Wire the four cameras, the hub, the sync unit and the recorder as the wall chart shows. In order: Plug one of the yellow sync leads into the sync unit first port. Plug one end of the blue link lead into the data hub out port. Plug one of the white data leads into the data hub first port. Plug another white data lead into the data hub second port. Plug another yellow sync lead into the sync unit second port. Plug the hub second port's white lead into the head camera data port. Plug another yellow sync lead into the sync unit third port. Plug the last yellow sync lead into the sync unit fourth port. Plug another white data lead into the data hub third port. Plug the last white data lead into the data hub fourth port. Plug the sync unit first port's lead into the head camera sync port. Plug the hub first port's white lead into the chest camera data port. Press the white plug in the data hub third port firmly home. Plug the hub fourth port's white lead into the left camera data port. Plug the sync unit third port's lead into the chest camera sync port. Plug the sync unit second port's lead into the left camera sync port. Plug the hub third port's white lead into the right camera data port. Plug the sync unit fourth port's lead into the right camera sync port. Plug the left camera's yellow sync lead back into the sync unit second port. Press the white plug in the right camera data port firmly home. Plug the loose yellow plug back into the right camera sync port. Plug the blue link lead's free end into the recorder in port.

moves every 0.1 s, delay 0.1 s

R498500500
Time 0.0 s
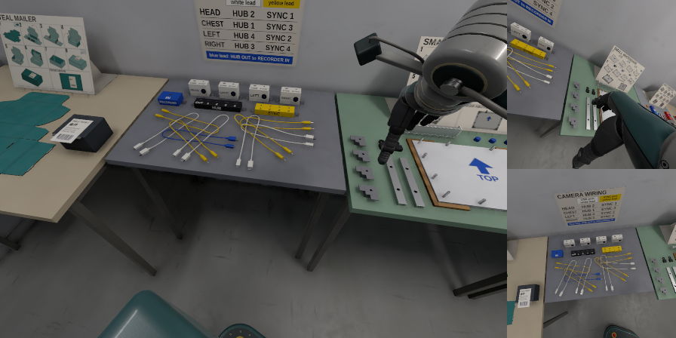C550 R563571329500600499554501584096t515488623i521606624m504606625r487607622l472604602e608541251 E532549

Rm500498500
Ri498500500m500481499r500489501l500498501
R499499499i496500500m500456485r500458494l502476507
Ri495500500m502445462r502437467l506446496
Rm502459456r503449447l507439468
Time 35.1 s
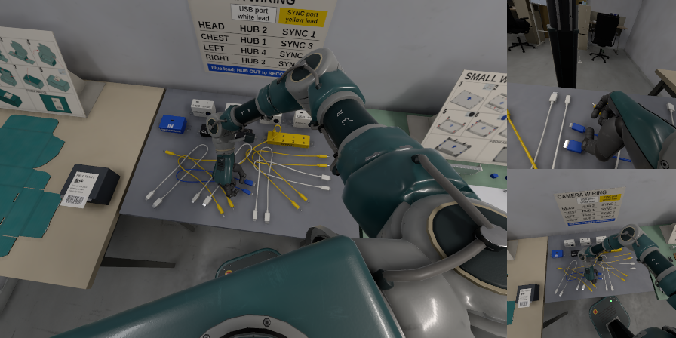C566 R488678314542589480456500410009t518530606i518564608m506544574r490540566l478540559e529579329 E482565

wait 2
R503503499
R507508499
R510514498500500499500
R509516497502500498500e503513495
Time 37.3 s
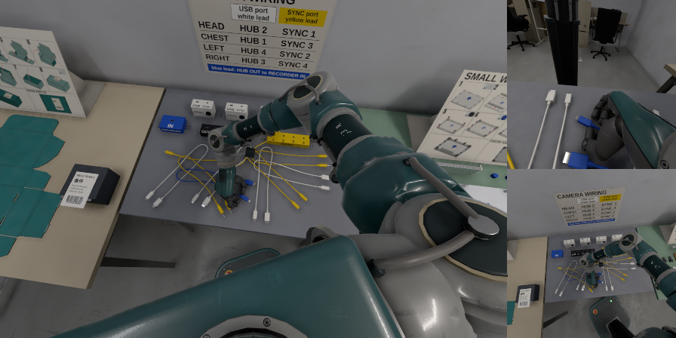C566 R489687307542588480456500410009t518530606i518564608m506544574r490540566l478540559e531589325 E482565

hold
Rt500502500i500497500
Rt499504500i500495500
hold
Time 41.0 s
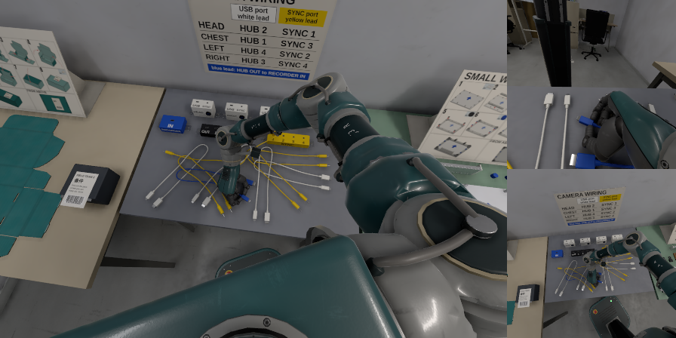C566 R490687307539588475447500415003t518533607i518558608m507544574r490540566l479539559e536589325 E482565

Rt500506497m500500497l501500497
R500501499t500507497i501493497m500500497r500500497
Rm500500497r500500497l501501498
Rm500500497l500500498
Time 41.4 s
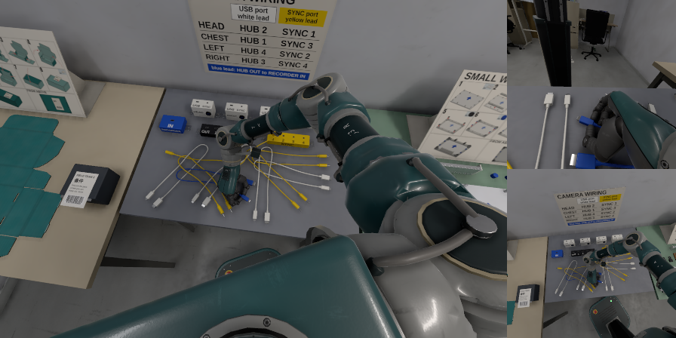C566 R490687307539588475447500415002t518534606i518558607m507544570r490540562l479540556e536589325 E482565

Rm500500497r500500497l500500498
Rt501509496i502491496m500500497l500500498
R500499499t501514493i503486492m500500497r500501497l500501498
R500497499t501516492i503485491m500500497l500501498
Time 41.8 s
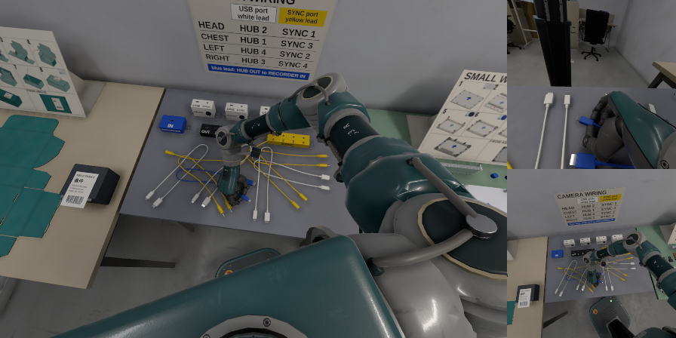C566 R490687307539588475447500415002t518534606i519558608m507544566r491540559l479540553e536589325 E482565

R499492499t501515493i503485492
R498488500t501510495i502489494m500501498r499501498l500501498
R497484501502500502500t501507497i502492496
R497483502503500504500
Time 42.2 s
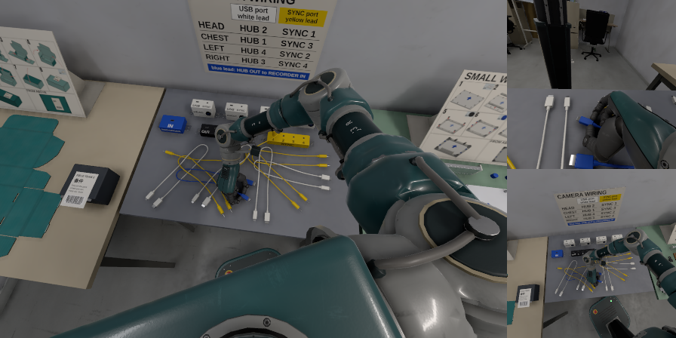C566 R490683308539589475447500415002t518534606i518558608m507545563r490541557l479541551e537587326 E482565

R496484503505500507500r500502499
R496487505506500510500
R496490505508500513500
R497493506509500516500t500508496i501491495
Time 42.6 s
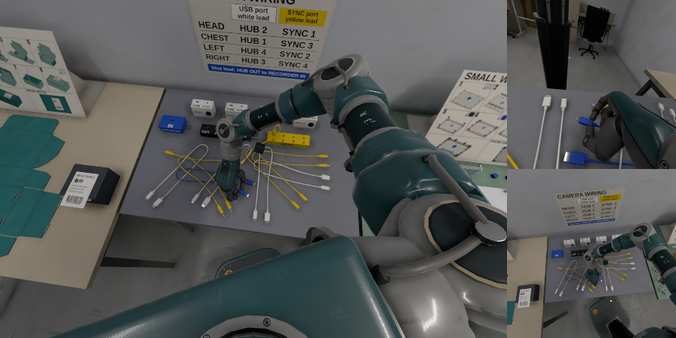C566 R488678310529594482447500415002t518534606i519558608m507545563r490543556l478542551e543581328 E482565

R496494507510500517500
R496494507511500517500
R495494507511500517500i501492495
R496494506511500517500
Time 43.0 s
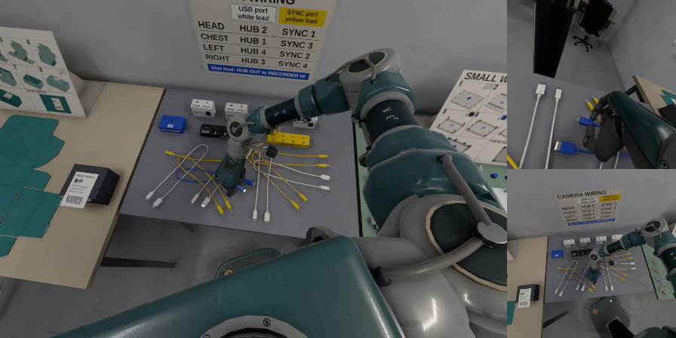C566 R485675314503600499447500415002t518534606i519558608m507545563r490543556l478542551e556577327 E482565

R496494506510500517500
R496494506510500517500
R496494507511500517500
R496495507511500517500
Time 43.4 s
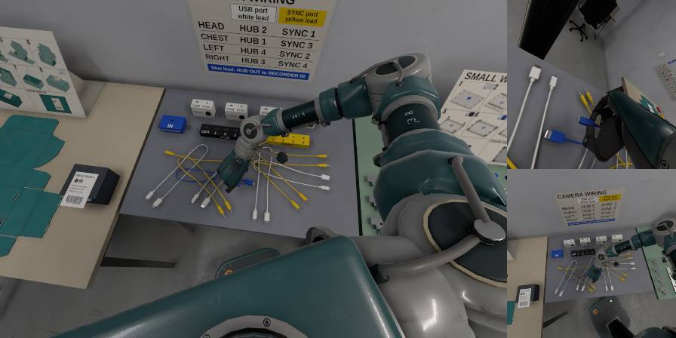C566 R483673317482598511447500415002t518534606i519558608m507545563r490543556l478542551e565577325 E482565

R496495506511500517500
R497495506511500517500
R497494506510500517500
R496495507510500517500
